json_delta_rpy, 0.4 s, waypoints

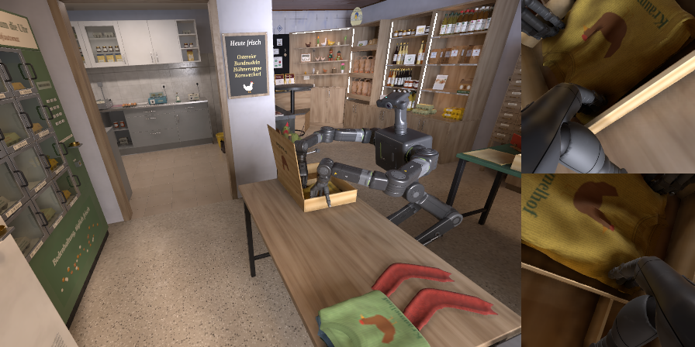R 613 -87 850, -5 -46 -89, 10 88 -47, 96, tips 15 -12 123, 21 105 124, 4 105 125, -13 106 121, -28 105 102. L 591 205 846, -5 38 -93, -11 92 38, 96, tips 15 12 123, 21 -105 124, 4 -105 126, -12 -107 121, -28 -104 102. Base. Camera 1052 1245 1543, -12 -90 -42, -99 15 -6

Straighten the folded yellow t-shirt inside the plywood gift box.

{"right": {"position": {"x": -1.5, "y": 10.2, "z": -1.2}, "rotation": {"roll": -0.1, "pitch": 0.1, "yaw": 0.1}, "thumb": {"thumb_x": -0.2, "thumb_y": -0.1, "thumb_z": 0.2}, "index": {"index_x": -1.0, "index_y": 1.0, "index_z": 0.0}, "middle": {"middle_x": 0.0, "middle_y": 4.4, "middle_z": -0.1}, "ring": {"ring_x": 0.0, "ring_y": 0.2, "ring_z": -0.1}, "little": {"little_x": 0.1, "little_y": 0.3, "little_z": 0.0}}, "left": {"position": {"x": 0.8, "y": -9.6, "z": -2.4}, "rotation": {"roll": 0.3, "pitch": 0.2, "yaw": 0.0}, "thumb": {"thumb_x": 0.1, "thumb_y": -0.4, "thumb_z": 0.4}, "index": {"index_x": 0.1, "index_y": -2.5, "index_z": -0.5}, "middle": {"middle_x": 0.0, "middle_y": -5.0, "middle_z": -1.0}, "ring": {"ring_x": 0.0, "ring_y": -0.1, "ring_z": 0.0}, "little": {"little_x": 0.8, "little_y": 0.4, "little_z": 0.3}}, "base": {"forward": 0.0, "left": 0.2, "turn_left": 0.0}}
